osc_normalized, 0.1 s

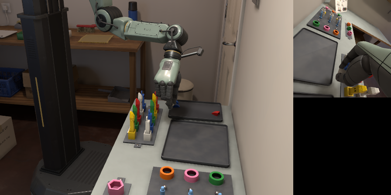R 600 -257 98, 9 -1 -100, -13 -99 0, 6, tips 20 39 149, 21 74 150, 8 53 79, -13 51 70. Base. Camera 864 -1291 617, -30 85 -42, 94 34 1

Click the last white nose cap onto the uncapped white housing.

[-0.048, -0.136, 0.065, 0.010, 0.144, 0.081, 1.00, 0.000, 0.006, -0.003, 0.000, 0.000, 0.000, 0.000, 0.003, -0.006, 0.000, 0.000, 0.000, 0.000, 0.000, 0.000]
